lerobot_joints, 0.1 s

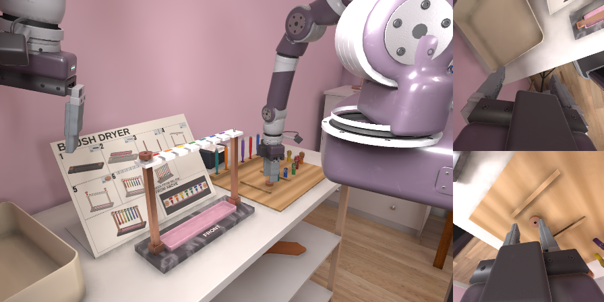R joints 13 50 51 67 3 12 -66, 419 -266 56, 1 1 -100, 77 -64 0, 42. L joints 29 24 12 98 0 31 -74, 468 410 368, 23 12 -97, -68 -69 -25, 94. Torso joints 874. Base. Camera 18 573 486, 54 -77 -35, -82 -57 -1
{"right_j1.pos": 12.6, "right_j2.pos": 49.6, "right_j3.pos": 51.0, "right_j4.pos": 66.7, "right_j5.pos": 3.1, "right_j6.pos": 12.3, "right_j7.pos": -65.8, "right_grip.pos": 44, "left_j1.pos": 28.7, "left_j2.pos": 24.5, "left_j3.pos": 11.6, "left_j4.pos": 98.3, "left_j5.pos": 0.4, "left_j6.pos": 30.6, "left_j7.pos": -73.8, "left_grip.pos": 100, "t1.pos": 873.5, "forward.pos": 0.0, "left.pos": 0.0, "turn_left.pos": 0.0}

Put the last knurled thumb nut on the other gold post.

{"right_j1.pos": 13.6, "right_j2.pos": 52.2, "right_j3.pos": 49.7, "right_j4.pos": 64.4, "right_j5.pos": 1.4, "right_j6.pos": 13.0, "right_j7.pos": -65.3, "right_grip.pos": 44, "left_j1.pos": 28.7, "left_j2.pos": 24.5, "left_j3.pos": 11.6, "left_j4.pos": 98.4, "left_j5.pos": 0.3, "left_j6.pos": 30.6, "left_j7.pos": -73.8, "left_grip.pos": 100, "t1.pos": 873.6, "forward.pos": 0.1, "left.pos": 0.0, "turn_left.pos": 0.0}
